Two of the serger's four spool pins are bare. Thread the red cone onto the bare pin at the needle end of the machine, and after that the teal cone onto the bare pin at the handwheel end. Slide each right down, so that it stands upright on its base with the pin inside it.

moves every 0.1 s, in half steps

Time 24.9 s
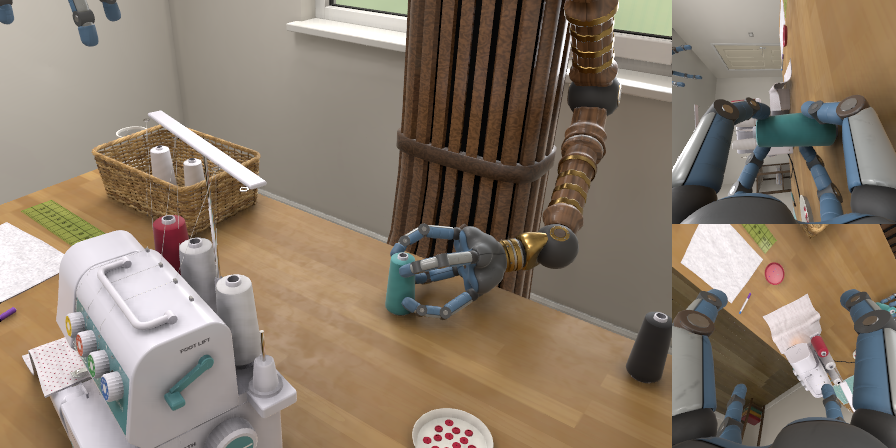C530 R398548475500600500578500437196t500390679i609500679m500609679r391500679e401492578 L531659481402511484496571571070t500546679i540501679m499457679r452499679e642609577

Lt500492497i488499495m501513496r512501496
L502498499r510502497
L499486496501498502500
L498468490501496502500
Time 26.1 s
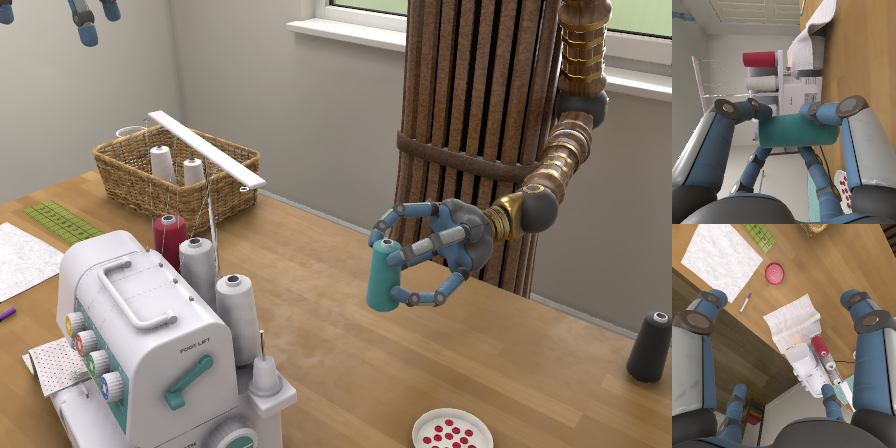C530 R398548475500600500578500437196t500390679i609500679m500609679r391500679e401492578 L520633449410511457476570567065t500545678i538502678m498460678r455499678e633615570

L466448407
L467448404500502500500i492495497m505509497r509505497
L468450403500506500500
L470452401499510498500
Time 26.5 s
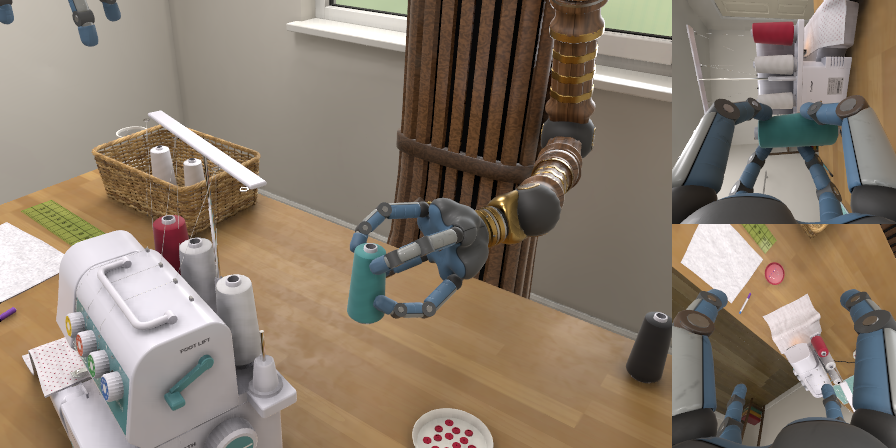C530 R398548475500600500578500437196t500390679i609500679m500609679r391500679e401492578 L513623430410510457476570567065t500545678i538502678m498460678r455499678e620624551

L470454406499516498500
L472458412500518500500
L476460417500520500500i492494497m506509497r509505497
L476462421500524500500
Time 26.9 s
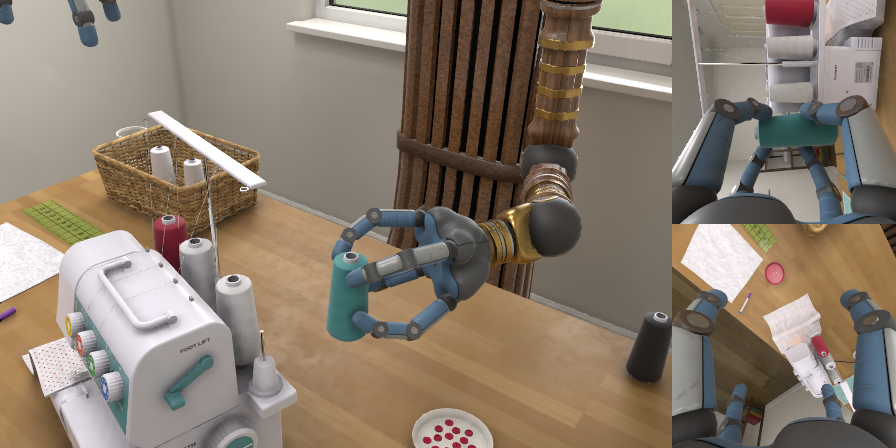C530 R398548475500600500578500437196t500390679i609500679m500609679r391500679e401492578 L505612407405510471487570570065t500545678i538502678m498460678r455499678e603628525

L476464421500526500500
L476464424500526500500e433472366
L479464425500528500500e454460361
L483466427499530498500i492493497m507510496r509506497e472450356
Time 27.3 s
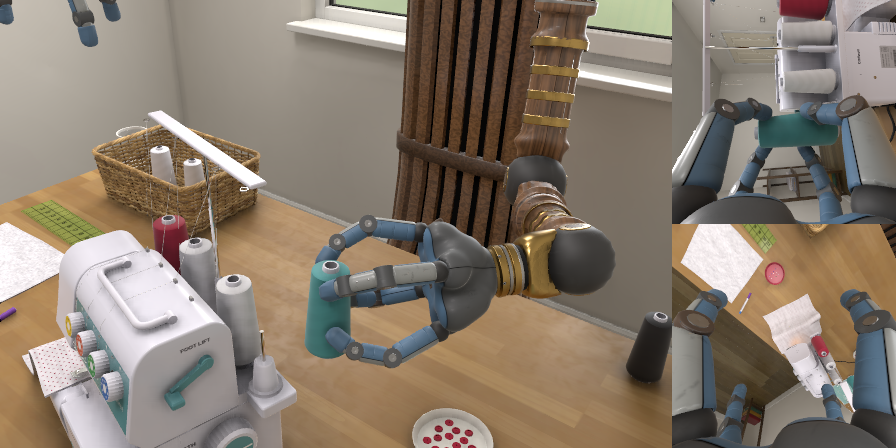C530 R398548475500600500578500437196t500390679i609500679m500609679r391500679e401492579 L499605390401509493501570571066t500545678i538502678m498460678r455499678e589622496

L485468430499530498500e477440362
L486470434499528498500e475432371
L486470442499526498500
L489472446500524497500r508507498
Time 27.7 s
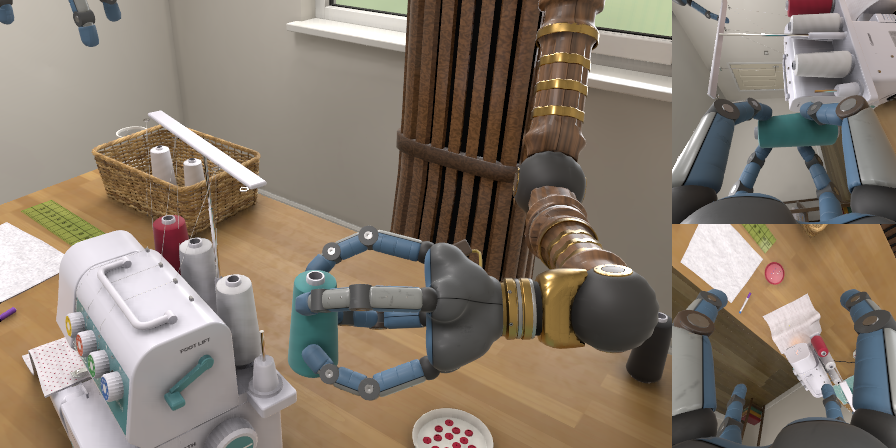C530 R398548475500600500578500437196t500390679i609500679m500609679r391500679e401492579 L495599376402509516518571569065t500545678i538502678m499460678r455499678e584607467

L493474459500518497500
L496478471499510498500
L501488484499504498500
hold
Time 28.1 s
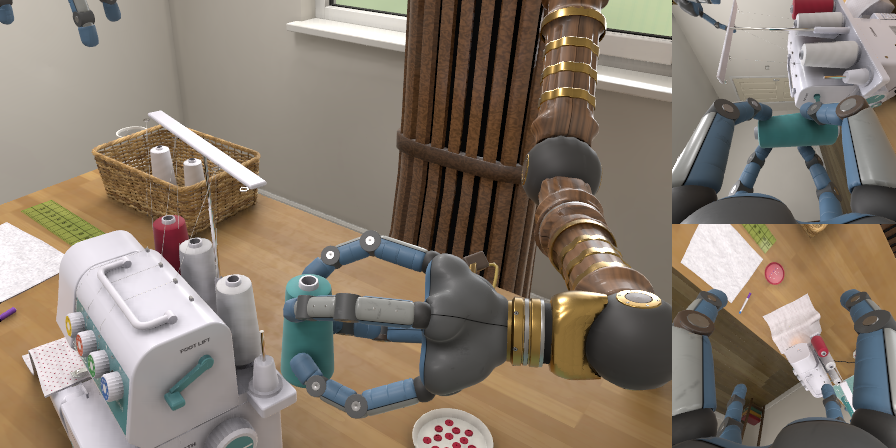C530 R398548475500600500578500437196t500390679i609500679m500609679r391500679e401492579 L494595369404510526525570566065t500545678i538502678m499460678r455499678e582596453

hold
hold
hold
hold
L500496503
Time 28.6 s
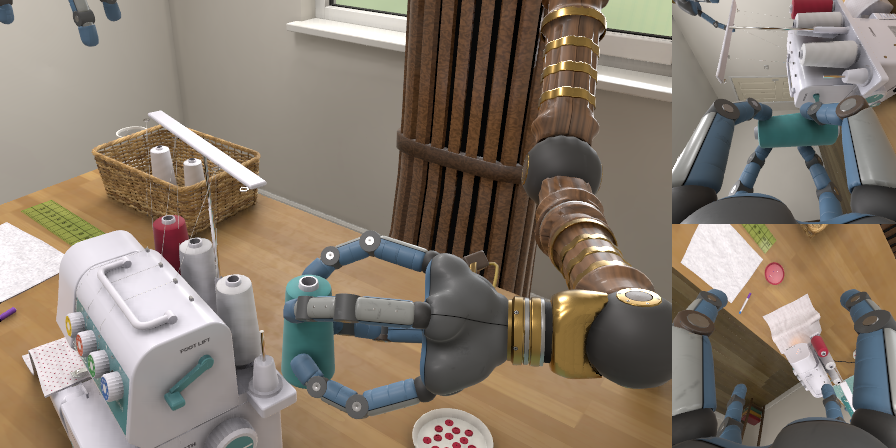C530 R398548475500600500578500437196t500390679i609500679m500609679r391500679e401492579 L494595369404511525525570566065t500545678i538502678m499460678r455499678e582596454

hold
hold
hold
L489496522
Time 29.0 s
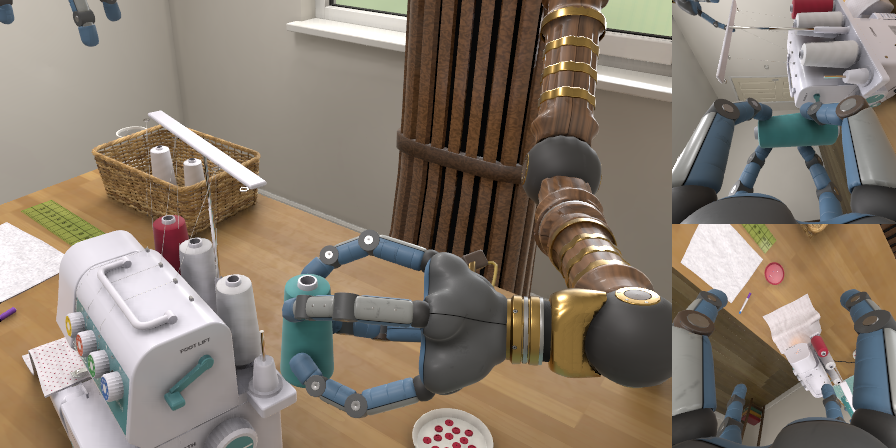C530 R398548475500600500578500437196t500390679i609500679m500609679r391500679e401492579 L494595369404511525525570567065t500545678i538502678m499460678r455499678e582596454

L474496543500500497500
L466494553499500496500
L464492557499500496500
L466494556499502496500
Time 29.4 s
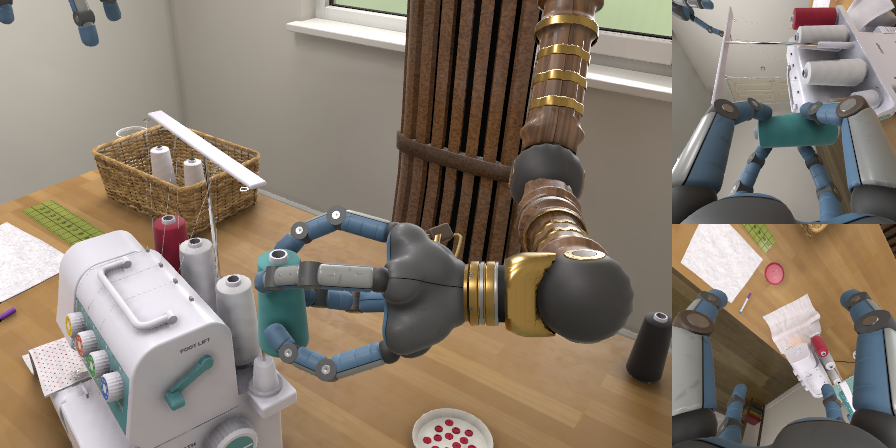C530 R398548475500600500578500437196t500390679i609500679m500609679r391500679e401492579 L486594381404515525528569567065t500545678i538502678m499460678r455499678e580603462

L471496552
L476502542500500500500
L481510533500500500500
L488524521t500493498m507508498r509506497
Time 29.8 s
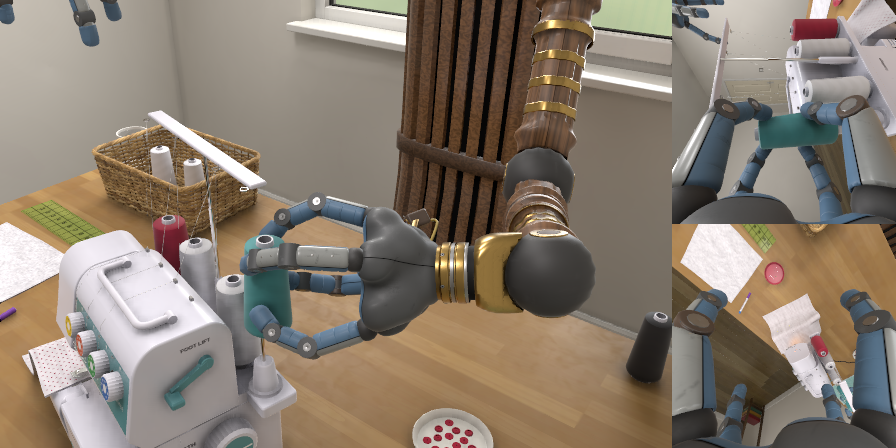C530 R399548475500600500578500437196t500390679i609500679m500609679r391500679e401492579 L482596389404515525528569566065t500545678i538502677m499461677r455500678e579607468

L489540512
R500500503 L493546505
R500500503 L495546503
R501498502 L497542502
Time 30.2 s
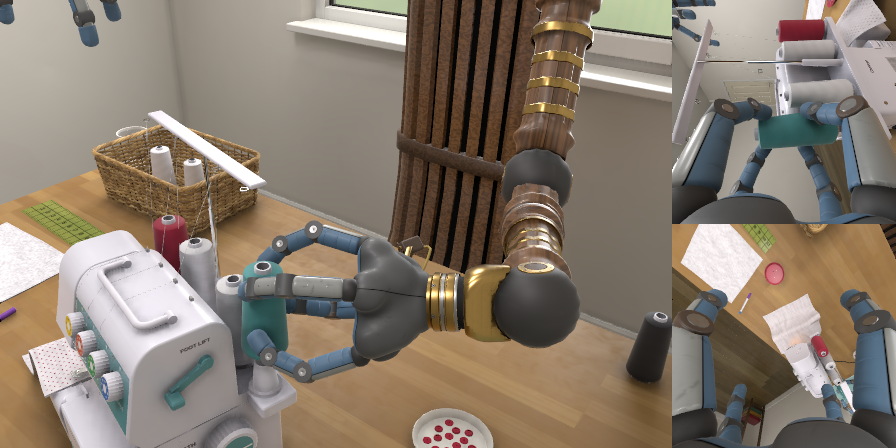C530 R398548475500600500578500437196t500390679i609500679m500609679r391500679e401492579 L481605389404515525528569566065t500545678i538502677m499460677r455500678e579609470

L498534504
L499530506
L499530506
L500526503
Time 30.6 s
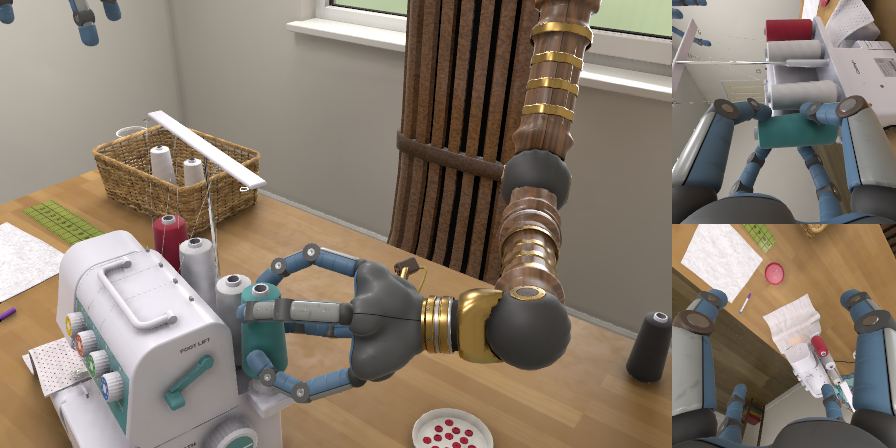C530 R398548475500600500578500437196t500390679i609500679m500609679r391500679e401492579 L480612390404515526528569566065t500544678i538501678m499460678r455499678e580609471

R501498502 L503522500
L503520500
L504516502
R502498503 L504506502
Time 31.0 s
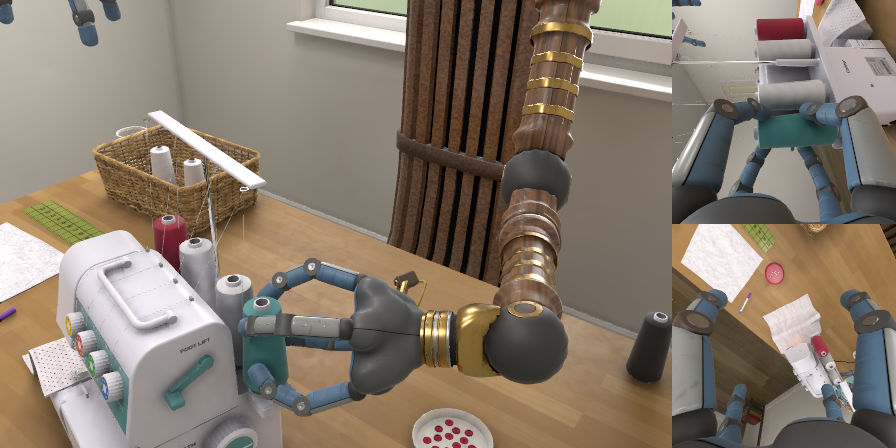C530 R398548475500600500578500437196t500390679i609500679m500609679r391500679e401492579 L480617389404515525529570566065t500544678i539501678m500459678r455498678e580609471

Li492494498
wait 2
Lt500495498i493496498m504507498r506504498
Lt500498499i498499499m501503499r502502499
Lt500501500i501500500m500499500r499500500
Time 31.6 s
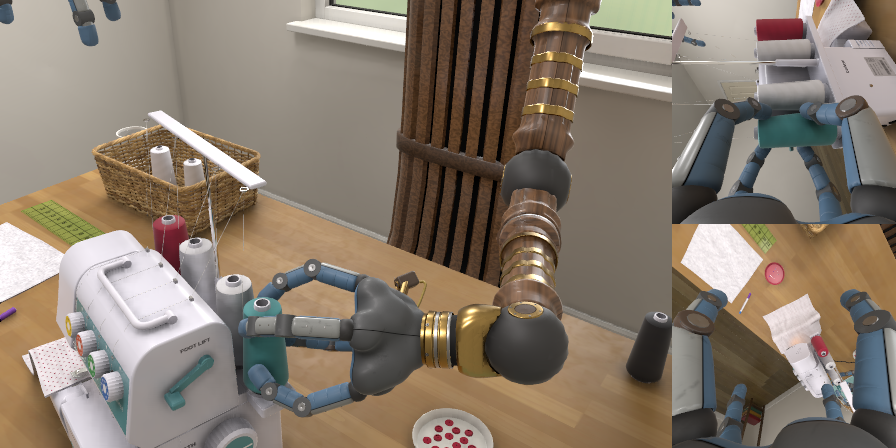C530 R398548475500600500578500437196t500390679i609500679m500609679r391500679e401492579 L480617390405515525529570566066t500544678i539502678m499459678r454498678e580609471

Lt500501500r499501500
L501500502t500502500i502499500m501498500r498501500
R503498500 Lt500503500i503499500m501497500r498501500
L501498502t500506500i508499500m501492500r494502500
Lt500511500i516498500m501486500r487502500
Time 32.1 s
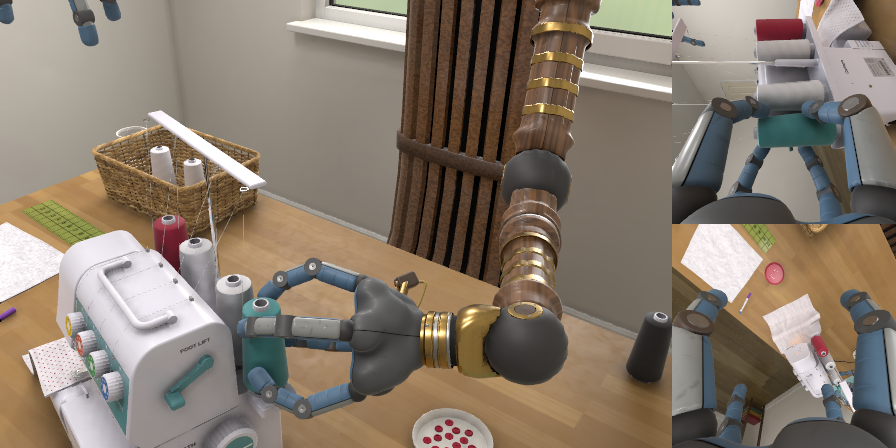C530 R398548475500600500578500437196t500390679i609500679m500609679r391500679e401492579 L480617390405515526529569566074t500549678i543502678m500455678r451498678e580609471

Lt500511500i517499500m500486500r485502500
R502498503 Li512499500r491501500
Lr498501500
hold
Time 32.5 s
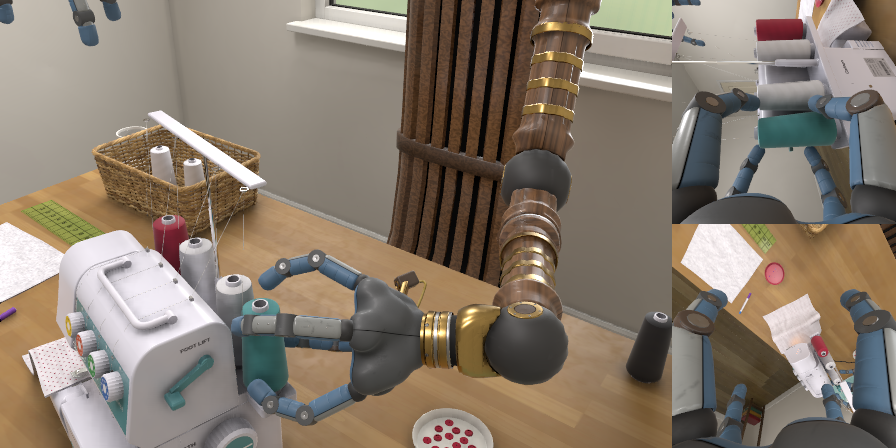C530 R398548475500600500578500437196t500390679i609500679m500609679r391500679e401492579 L480617390405515526529569566099t500559678i559500679m500441678r439500678e580609471

L506498501
L515498497
L528498495
L539498492
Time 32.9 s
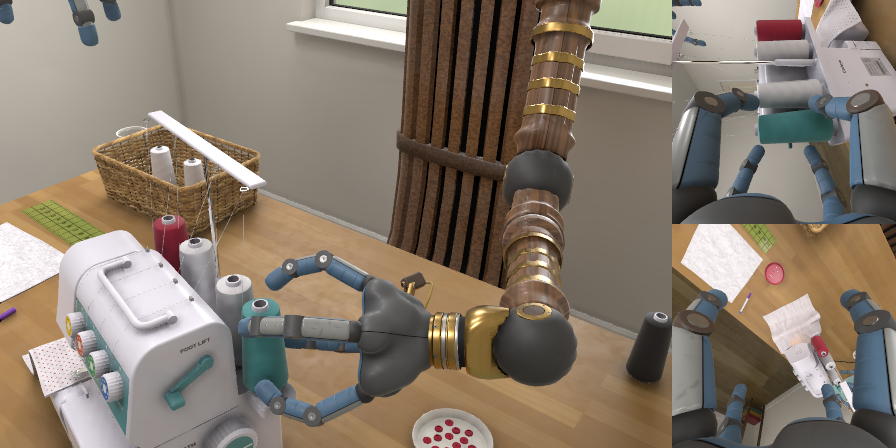C530 R398548475500600500578500437196t500390679i609500679m500609679r391500679e401492579 L482617389405515526529569566099t500560678i560500679m500441678r440500678e581609471

L546498489
L558498486
L569498483
L573498483
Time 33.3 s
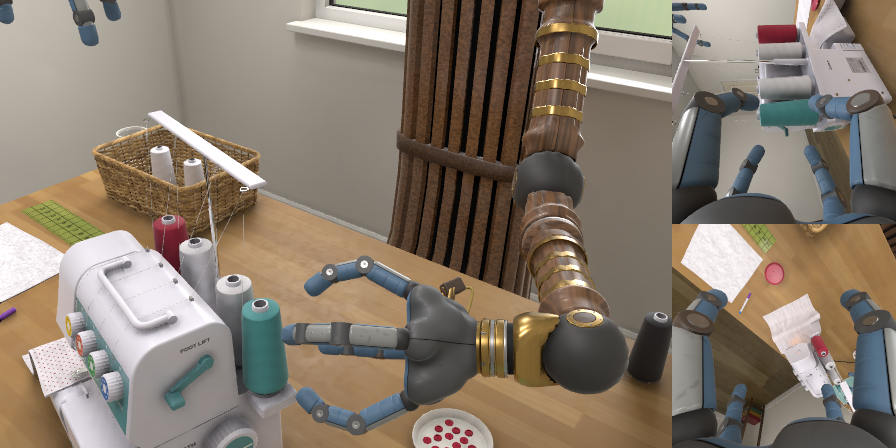C530 R398548475500600500578500437196t500390679i609500679m500609679r391500679e401492579 L494617386404515525529569566099t500560678i560500679m500441678r440500678e585610470

L573496483
L558496486498500501500
L540498491
L522498497
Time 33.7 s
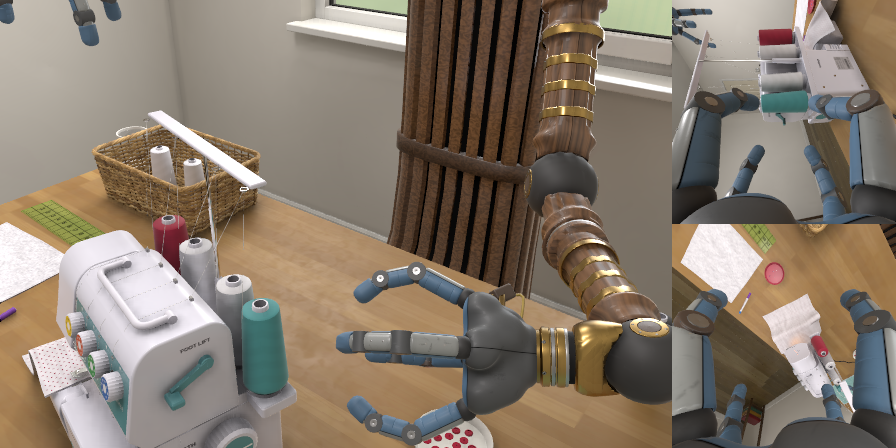C530 R398548475500600500578500437196t500390679i609500679m500609679r391500679e401492579 L509617382404515525528570566099t500560678i560500679m500441678r440500678e589609469

hold
hold
hold
hold
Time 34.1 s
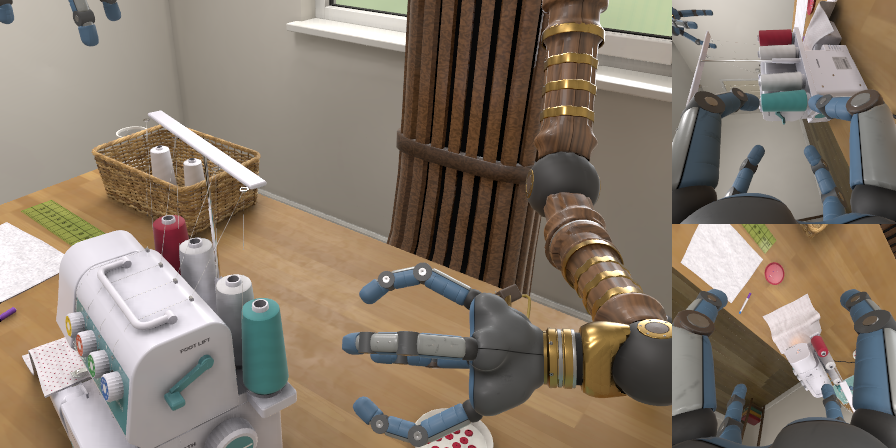C530 R398548475500600500578500437196t500390679i609500679m500609679r391500679e401492579 L510617382404515525528570566099t500560678i560500679m500441678r440500678e589609468

hold
hold
hold
hold
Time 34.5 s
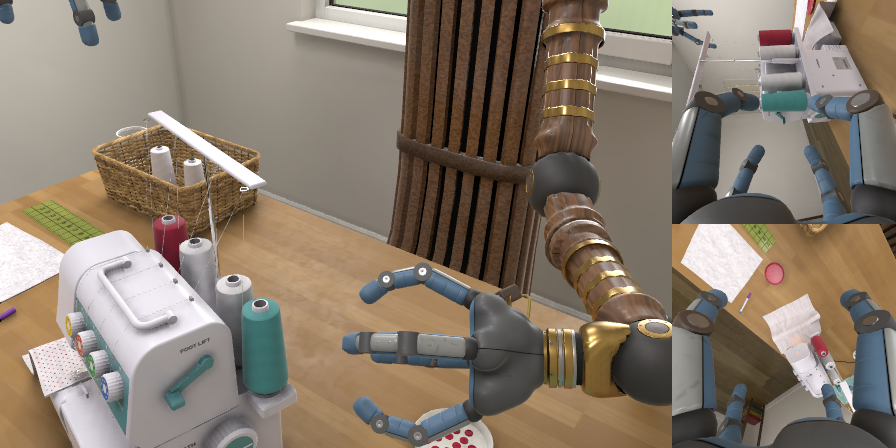C530 R398548475500600500578500437196t500390679i609500679m500609679r391500679e401492579 L510617382404515525528570566099t500560678i560500679m500441678r440500678e589609468

done
